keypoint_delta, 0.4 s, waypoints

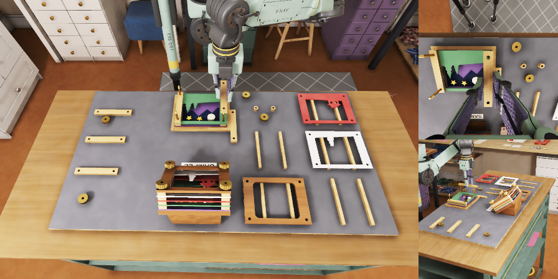R 32 538 494, 0 100 0, 100 0 -2, 17. Base. Camera 1508, -2 85 53, 100 2 0

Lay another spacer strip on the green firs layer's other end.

R500507500506501500494501500 B500500500
